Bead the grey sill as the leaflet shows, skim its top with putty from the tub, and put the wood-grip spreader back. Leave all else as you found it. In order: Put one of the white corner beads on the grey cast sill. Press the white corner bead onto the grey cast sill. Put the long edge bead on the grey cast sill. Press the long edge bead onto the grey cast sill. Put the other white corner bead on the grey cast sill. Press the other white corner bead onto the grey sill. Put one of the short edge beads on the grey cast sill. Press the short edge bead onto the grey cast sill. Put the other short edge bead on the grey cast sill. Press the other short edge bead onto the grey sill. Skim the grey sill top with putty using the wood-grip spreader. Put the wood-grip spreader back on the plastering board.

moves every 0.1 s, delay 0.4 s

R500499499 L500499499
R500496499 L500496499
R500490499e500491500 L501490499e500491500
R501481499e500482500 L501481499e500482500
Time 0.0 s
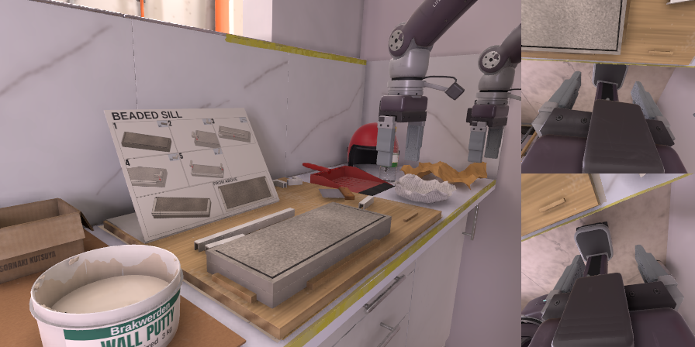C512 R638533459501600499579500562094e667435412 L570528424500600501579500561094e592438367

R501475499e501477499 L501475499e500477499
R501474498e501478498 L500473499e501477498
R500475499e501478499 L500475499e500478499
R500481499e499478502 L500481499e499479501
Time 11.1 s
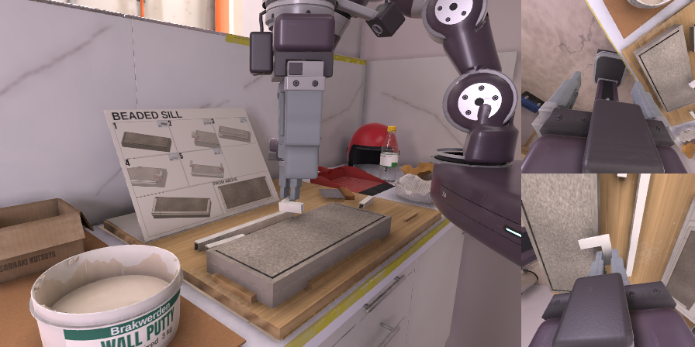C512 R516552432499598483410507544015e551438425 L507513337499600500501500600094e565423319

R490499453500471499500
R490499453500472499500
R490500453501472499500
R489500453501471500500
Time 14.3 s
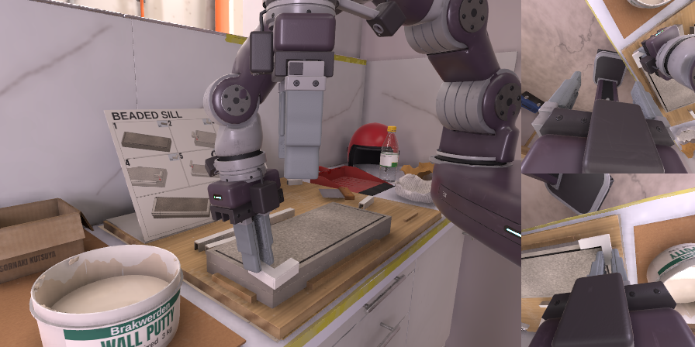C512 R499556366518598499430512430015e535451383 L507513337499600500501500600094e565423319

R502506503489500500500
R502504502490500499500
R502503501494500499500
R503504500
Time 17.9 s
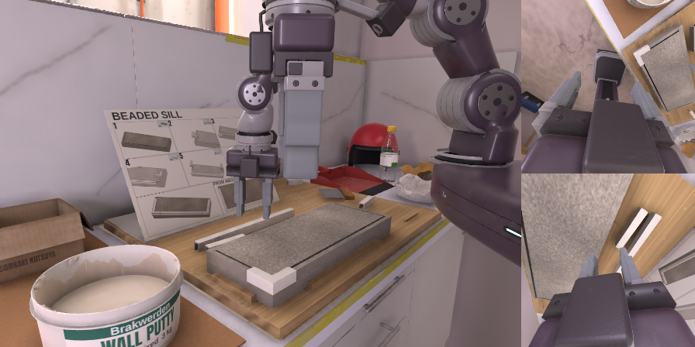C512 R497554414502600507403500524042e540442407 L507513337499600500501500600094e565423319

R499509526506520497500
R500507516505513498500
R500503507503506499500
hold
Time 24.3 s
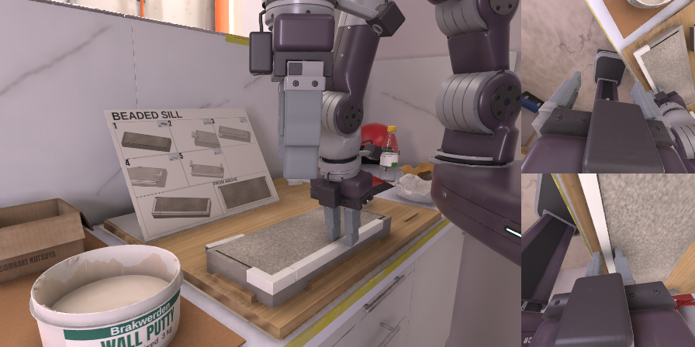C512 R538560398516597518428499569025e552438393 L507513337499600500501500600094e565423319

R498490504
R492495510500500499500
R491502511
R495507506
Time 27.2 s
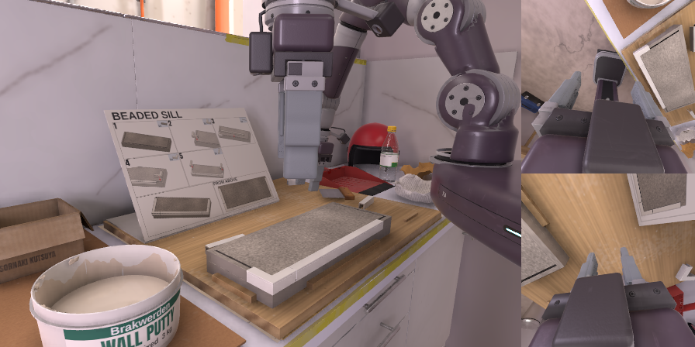C512 R532556479485599505447488584044e563441446 L507513337499600500501500600094e565423319

R496500554500504507500
R496499554500504507500
R496499554501505508500
R497499552501505508500
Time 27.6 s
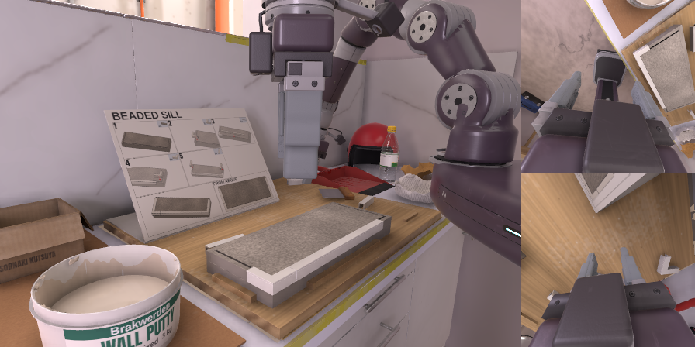C512 R530557505474597505456484588044e567452461 L507513337499600500501500600094e565423319

R498499545501504507500
R498499536501503506500
R498499521501502504500
R499498509501502502500
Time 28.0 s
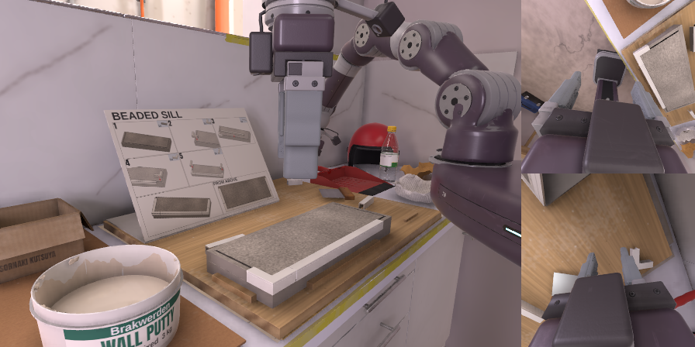C512 R529557525466594506462481591044e569461470 L507513338499600500501500600094e565423319

R500497502
hold
hold
hold
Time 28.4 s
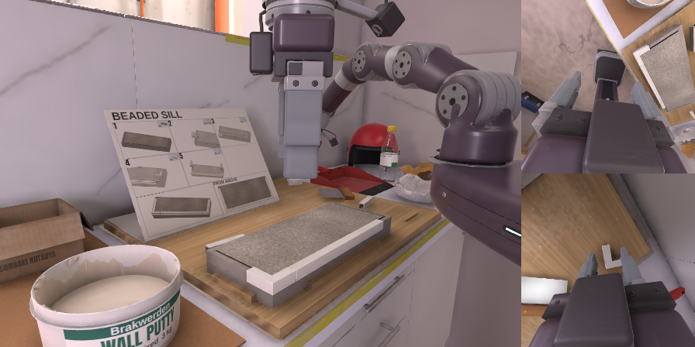C512 R529558540460591507468479592044e571474477 L507513338499600500501500600094e565423319

R500513499500500500484
R499526498
R499524497
R501513498501501501500
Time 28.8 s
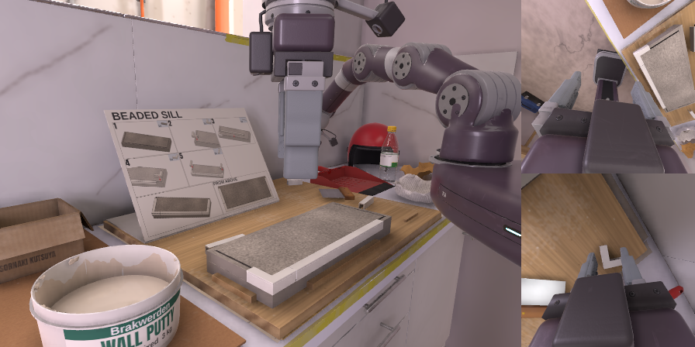C512 R529557541459591508469478592044e571474477 L507513337499600500501500600094e565423319

R502506499
R502502499
R501500499
hold
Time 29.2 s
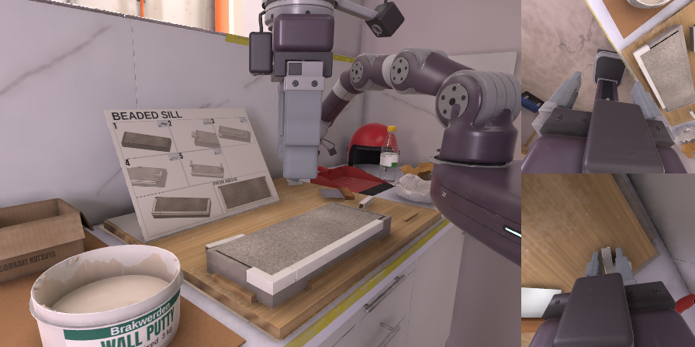C512 R528566541459591508469478592028e570479478 L507513338499600500501500600094e565423319

R500499499500500500472
hold
hold
hold
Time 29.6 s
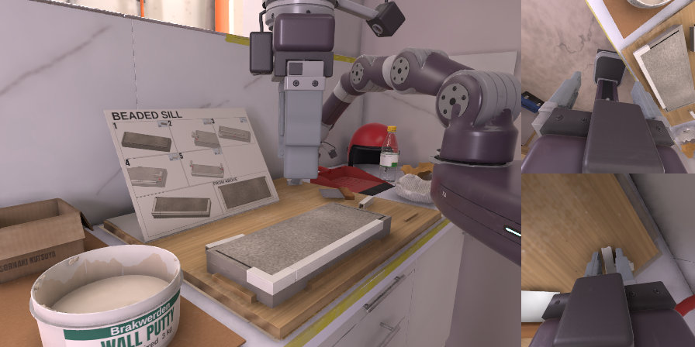C512 R528568541459591509470477593028e570480478 L507513337499600500501500600094e565423319

R502496498
R503479493501500498500
R506461487503499496500
R511459474507498492500
R517471462509497489500
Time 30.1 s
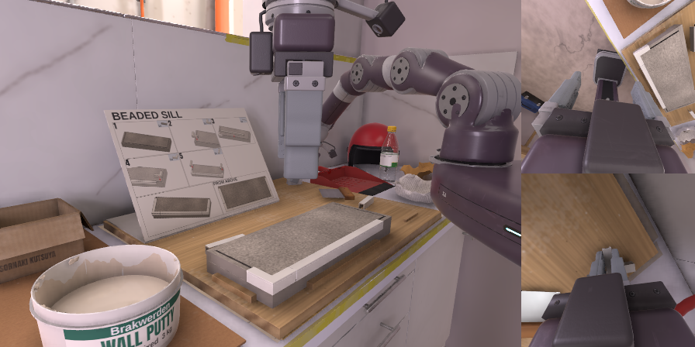C512 R528567541459591509470477592015e570480478 L507513337499600500501500600094e565423319

R519484455511497486500
R520494454511497485500
R519499453510496488500e496466470 Le500501500
R519500451509495491500
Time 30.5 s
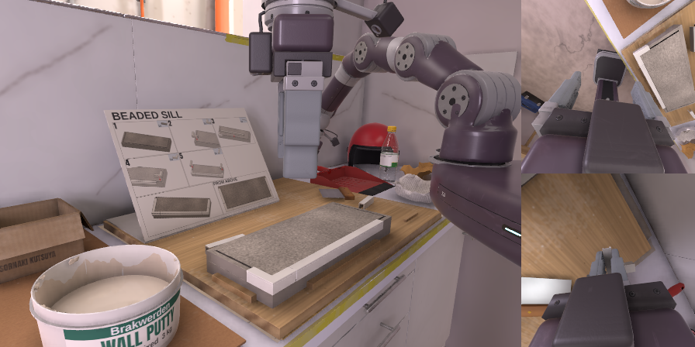C512 R530556535464592513467474591015e570465472 L507513338499600500501500600094e565423319

R518499448507494495500
R517499446504494499500
R518499445502494500500
R518500445501493499500e513490467 Le500499500
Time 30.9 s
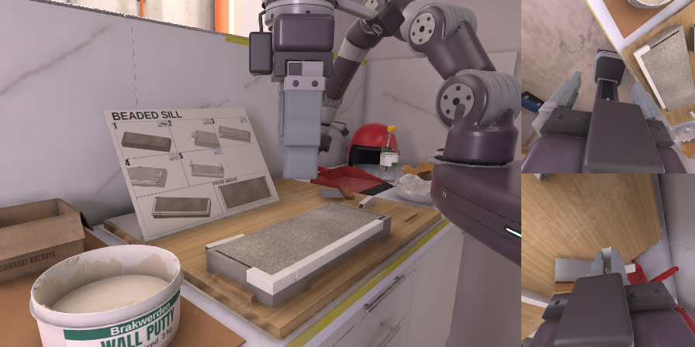C512 R538553514482594528457467584015e569444455 L507513337499600500501500600094e565423319

R517501445500493499500e515494464 Le500499500
R517501444500493499500e513492468
R517500444499493500500e511491473
R517501445498492501500
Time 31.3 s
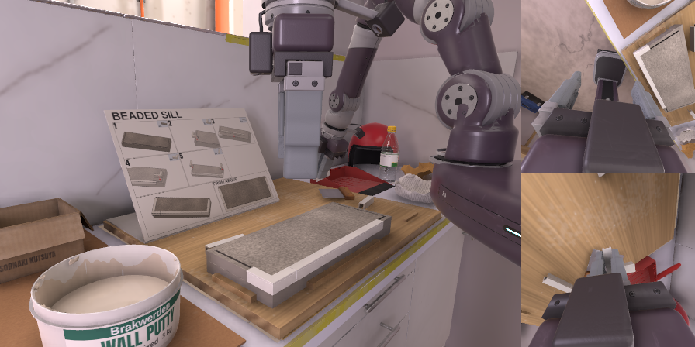C512 R544552495482593533450463578015e571438446 L507513337499600500501500600094e565423319

R514501451495492505500
R511501456492492509500
R510501456489491512500
R510501456488491513500e514501514
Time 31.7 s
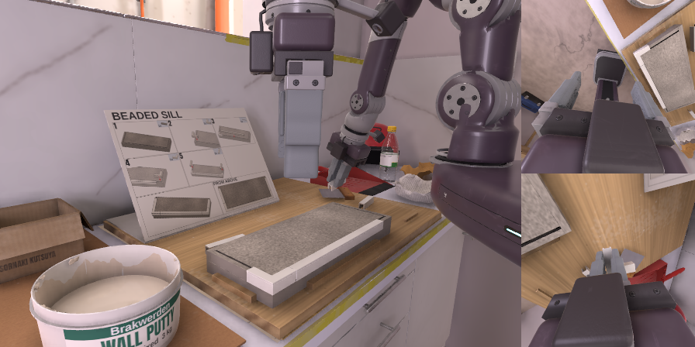C512 R552553469479593531441462571015e577434430 L507513337499600500501500600094e565423319

R510501456487491513500e518505513
R511500456486491512500e521508514 Le501500500
R511499458486492510500e520509517
R510499462486492508500e519510517
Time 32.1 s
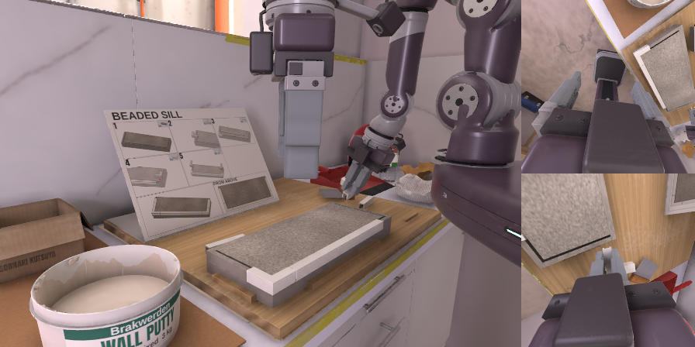C512 R556553453466592520438462568015e580432431 L507513337499600500501500600094e565423319

R506500474490494505500e513508510 Le500500500
R503500487495497503500e507504504
R501499496498499501500e502501502
hold
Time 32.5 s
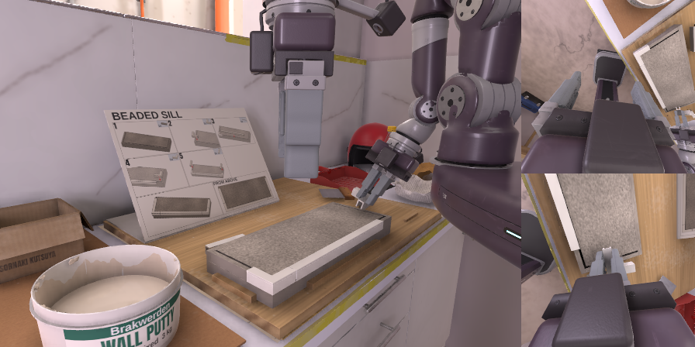C512 R559553435449586499436463568015e589434436 L507513337499600500501500600094e565423319

hold
hold
hold
hold
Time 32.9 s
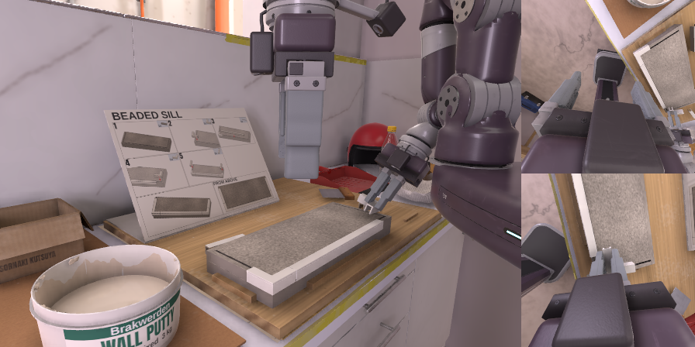C512 R560553428445583489435466568015e592436439 L507513337499600500501500600094e565423319

R500500499
hold
R500499499
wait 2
R517503497495500494500e507499504
R530506495490500489500e512499509
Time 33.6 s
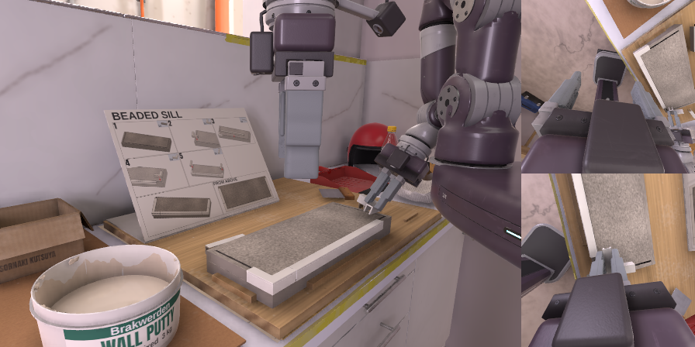C512 R560553428445583488435466568015e592436439 L507513337499600500501500600094e565423319

R525507497492500491500e509501508
R510506499
R501504499
R499503499
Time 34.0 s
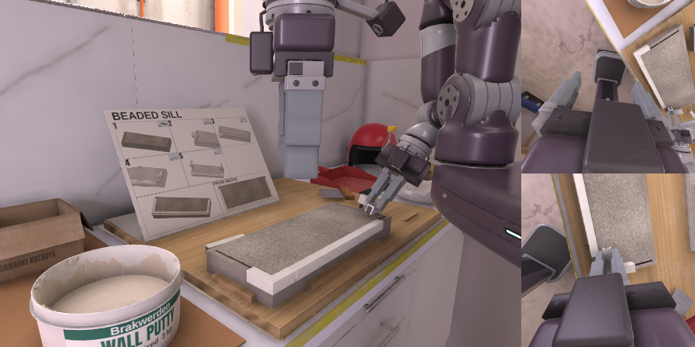C512 R564554427449584484433472569015e595436440 L507513337499600500501500600094e565423319

R498501499e497502496
R496501499e495501494
R494501499e494502495 Le501501500
R493501499500500500500
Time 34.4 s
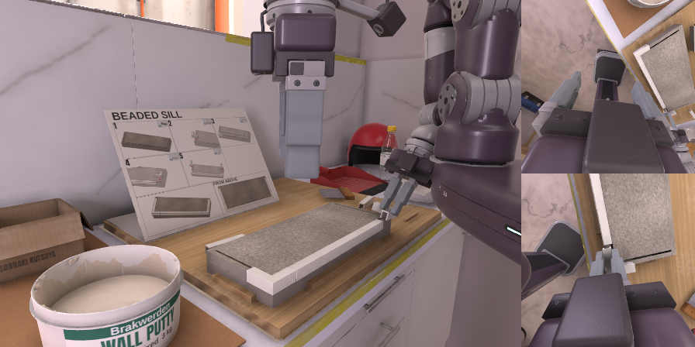C512 R568556426453586480432480570015e596437441 L507513337499600500501500600094e565423319

R494503499500500496500
R496503499500500492500
R497504499500500490500
R497505499500501490500
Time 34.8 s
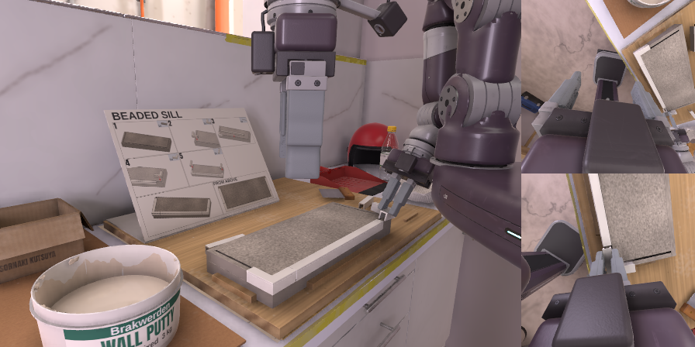C512 R567556426454587480432480570015e594437439 L507513337499600500501500600094e565423319

R498504499
R499503499500500499500
hold
hold
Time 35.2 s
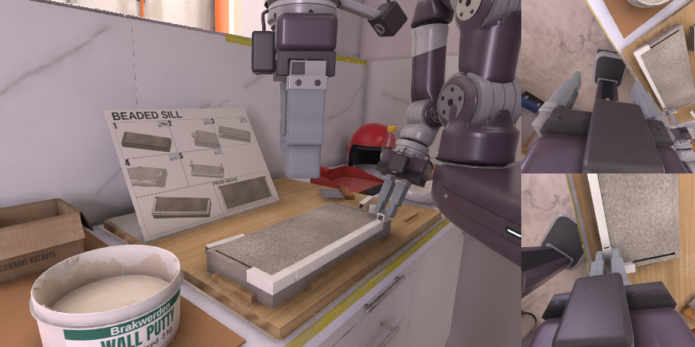C512 R566558427464591480430488570015e587436437 L507513337499600500501500600094e565423319

hold
R499499499500500501510
hold
hold
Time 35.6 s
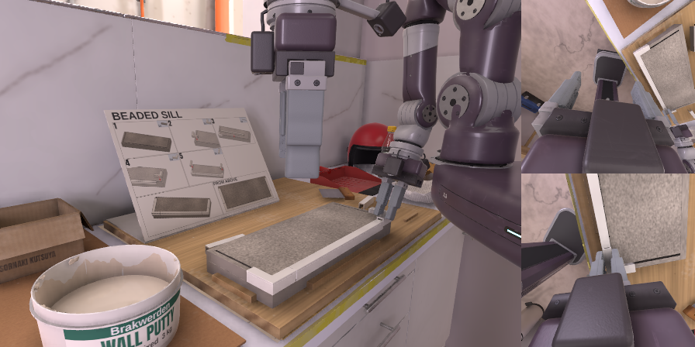C512 R566559427470593480429492570015e584436437 L507513337499600500501500600094e565423319

hold
R501496499
R501491499
R499490501499500499500
R496495504497500498500
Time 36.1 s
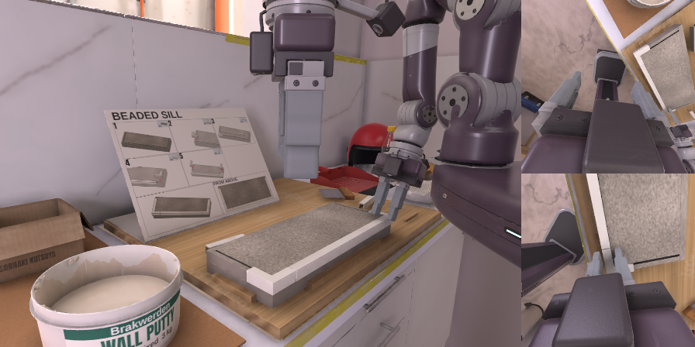C512 R566559426469593480429491570025e584436437 L507513337499600500501500600094e565423319

R493499506496500497500
R493500506496499496500
R495503505497499497500e490503507 Le500499500
R498507502
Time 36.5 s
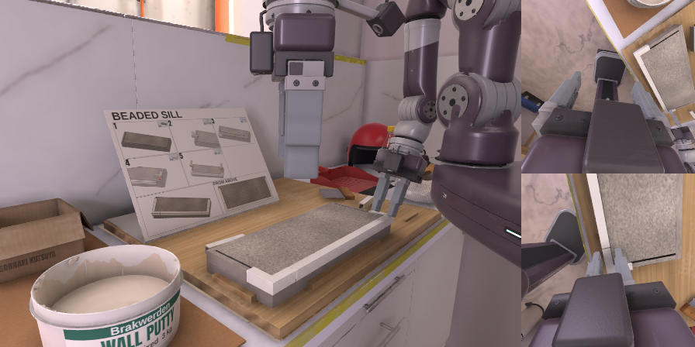C512 R566556427470593480429492570025e584433436 L507513337499600500501500600094e565423319

R500506499
R501503499
hold
hold
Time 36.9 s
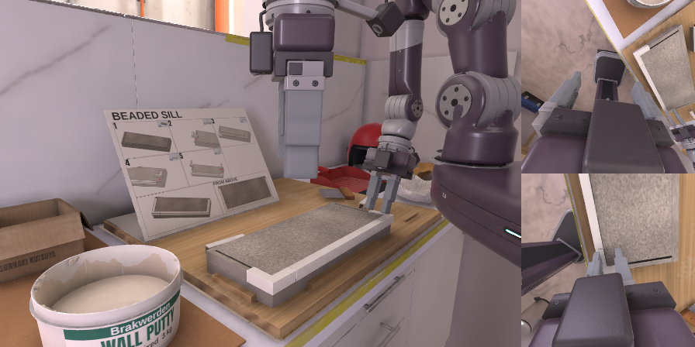C512 R563557430475593474428500570025e579435442 L507513338499600500501500600094e565423319

R502492508505500498500e505490485
R504484517510500497500e509481472
R505485520514500495500e507483469
R505492520516500492503e501490473
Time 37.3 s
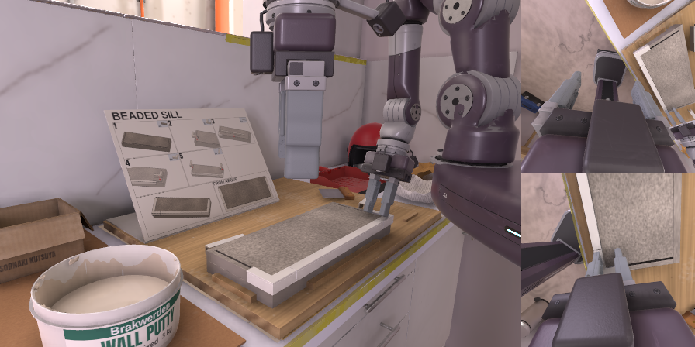C512 R563558429474593474428500570025e579435442 L507513337499600500501500600094e565423319

R505497520516499490500
R505499521516499489506
R507500529516498489500
R508499538516497490509
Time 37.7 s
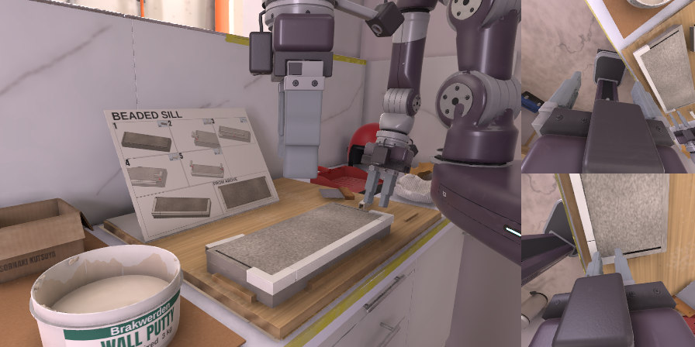C512 R565554436481597488428494569025e581429430 L507513337499600500501500600094e565423319

R510499546513496488500
R512498550510496487500
R512499554505496489500
R511500555501495493500
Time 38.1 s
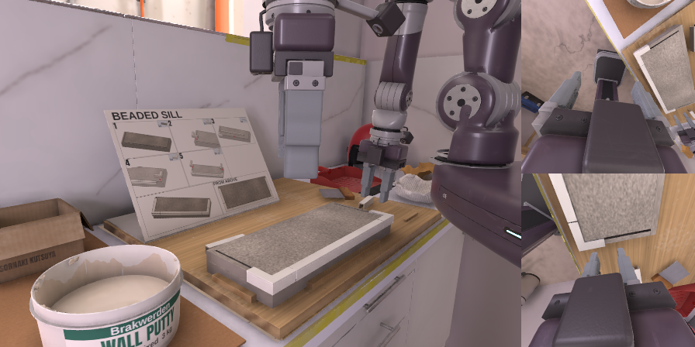C512 R567554445495600508426491566034e579429428 L507513337499600500501500600094e565423319

R510506548499495496500
R508510537500496497500
R505507522
R502502510
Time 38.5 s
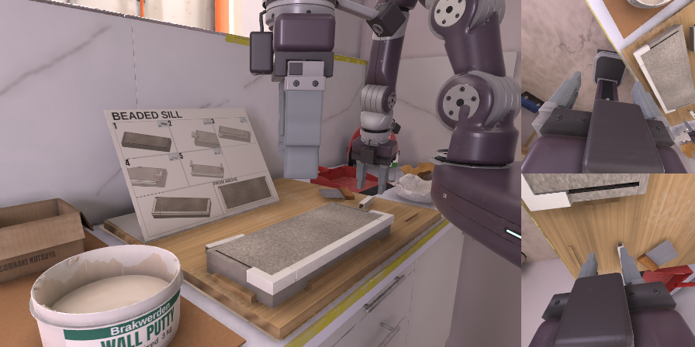C512 R573554469511597521420497560043e574431444 L507513337499600500501500600094e565423319

hold
R500498500500500500500
hold
hold
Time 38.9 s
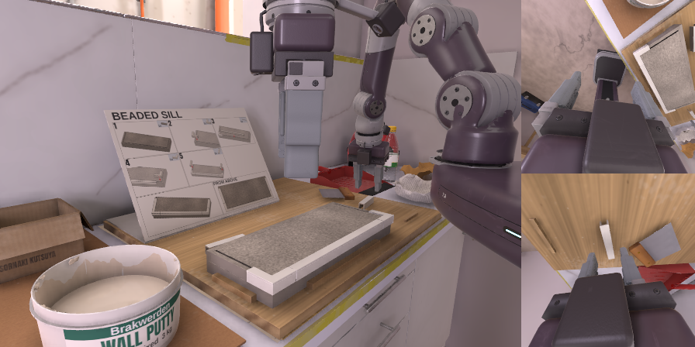C512 R576558482514597520417500556043e575435451 L507513338499600500501500600094e565423319

hold
R501512499500500500485
R501524498
R500523497500500501500e496520511 Le500499500
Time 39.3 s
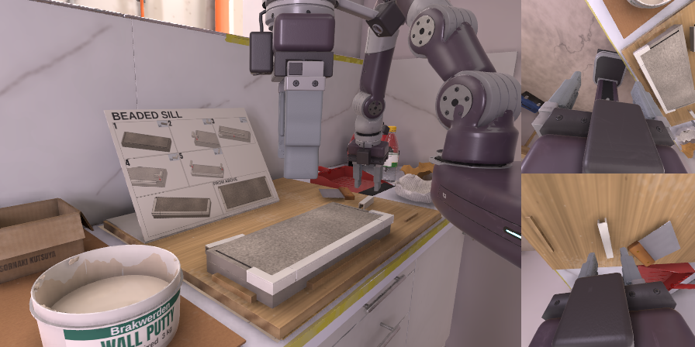C512 R575557482514597520417500556043e575435451 L507513337499600500501500600094e565423319

R500514498
R501506498
R501502499500500500472
hold
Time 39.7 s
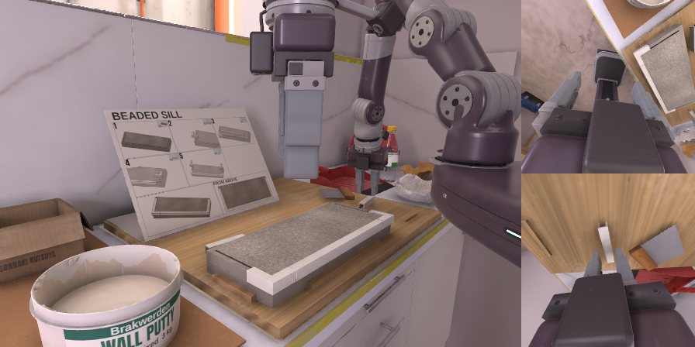C512 R576563482514597520417501556028e573439455 L507513337499600500501500600094e565423319

hold
hold
R500497498500501500500
R498480494500505501500
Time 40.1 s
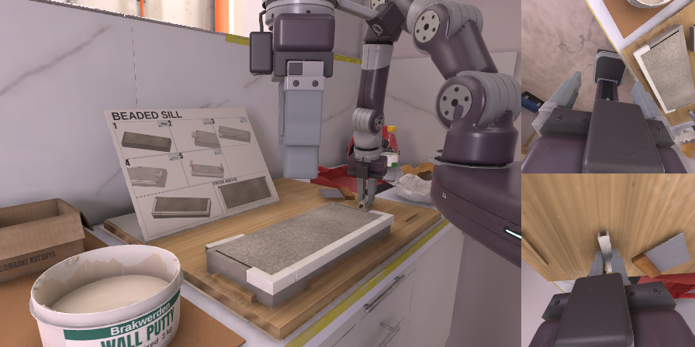C512 R575567482513597520417500556015e573443456 L507513337499600500501500600094e565423319

R495464489500510502500
R492466483500518504500
R490478479499524504500
R488487478499527504500
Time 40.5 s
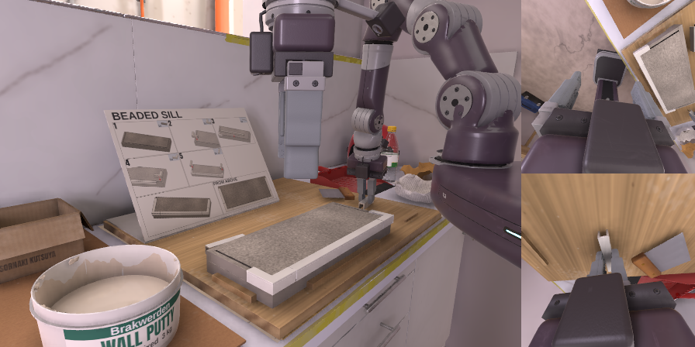C512 R575567482513597519418500557015e573443456 L507513337499600500501500600094e565423319

R487493478499528504500e495496484
R488497478499529504500e495499485 Le501502500
R488499477499529503500e493501489
R488499476498529504500e493500493
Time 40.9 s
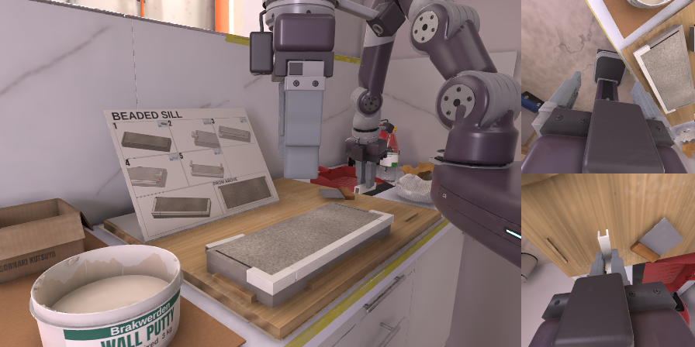C512 R571553475514598516438496578015e573431444 L507513337499600500501500600094e565423319

R488500476497528505500e494499495
R488501477496528506500e496499497
R488501478495528506500e497500498
R488501477494528505500e497501499
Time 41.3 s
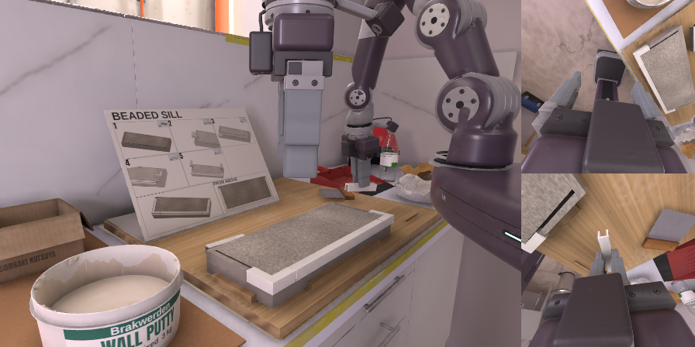C512 R566552468515598511469494595015e571431440 L507513338499600500501500600094e565423319

R488500476493528504500e496501499
R488500476492528502500e495502500
R488500477492528501500e494503501
R488500478491527499500e494503501
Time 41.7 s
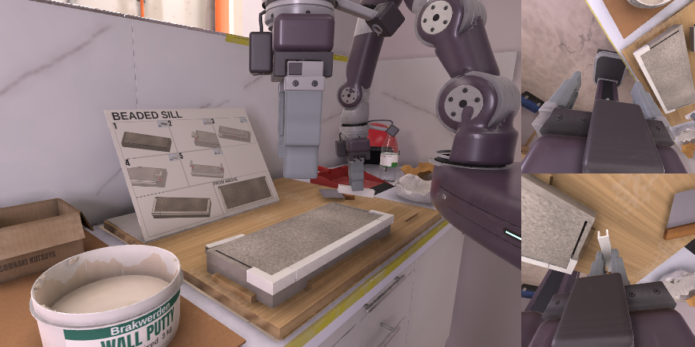C512 R560552458510599500515498599015e568430438 L507513337499600500501500600094e565423319

R489499479491525499500
R493499486494516499500
R498499494497507500500
R500499498
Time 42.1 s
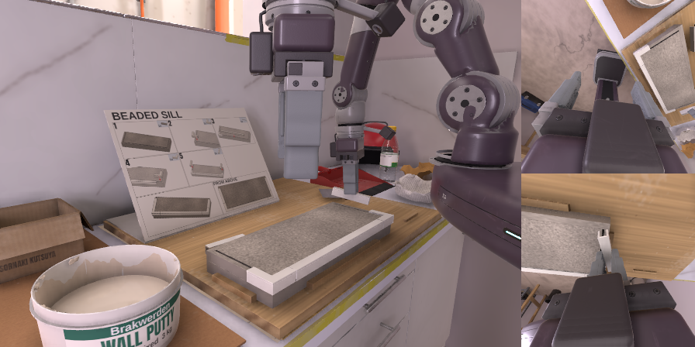C512 R555553450507599489548507587015e567430437 L507513337499600500501500600094e565423319

hold
hold
R510503508501501500500
R518506517502501499500
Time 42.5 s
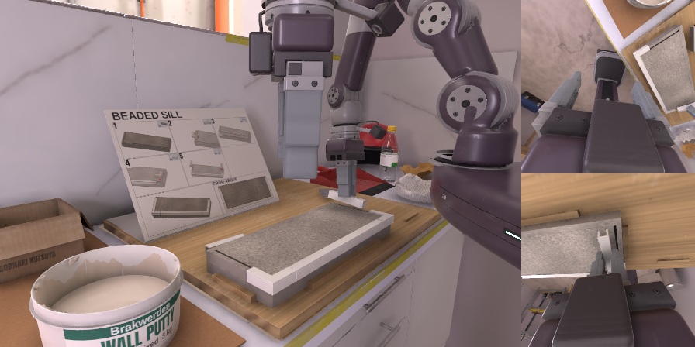C512 R551553444504598479568512572015e565431438 L507513337499600500501500600094e565423319

R514507514
R506506506
R501504500
R500502498
